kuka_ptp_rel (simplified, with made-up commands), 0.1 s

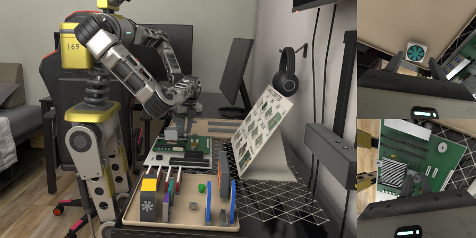R joints 43 5 -73 89 50 -90 -45, 334 76 834, -8 15 -99, 87 49 0, 20. L joints 79 69 -126 122 -123 55 -101, 280 291 814, 0 -1 -100, 24 -97 1, 67. Torso joints 477. Base. Camera 392 -1267 1228, -6 97 -25, 100 7 2

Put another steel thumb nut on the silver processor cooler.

R: PTP_REL {A1 -0.13, A2 -0.08, A3 -0.13, A4 -0.32, A5 -0.14, A6 0.28, A7 -0.12}
R: GRIP(0.4)
